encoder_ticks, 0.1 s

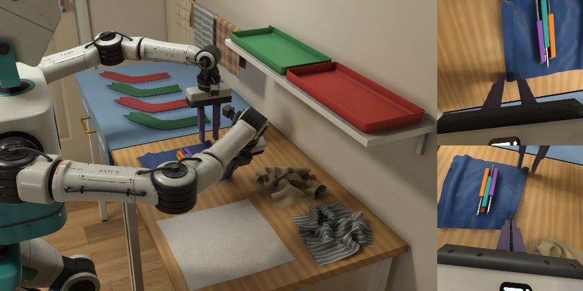R joints 86 30 -84 68 -68 73 -58, 575 -75 798, -1 53 -85, 100 3 1, 3. L joints 101 12 -102 53 -76 89 -53, 596 113 811, 0 1 -100, -100 4 0, 33. Torso joints 198. Base. Camera 96 -1138 1554, 34 80 -50, 92 -39 0
3030,2391,1088,2823,1274,2884,1391,3,3192,2185,883,2650,1185,3056,1449,33,198,0,0,2048

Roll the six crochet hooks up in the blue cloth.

3029,2391,1088,2822,1274,2884,1391,4,3188,2186,881,2651,1183,3051,1450,33,198,0,0,2048
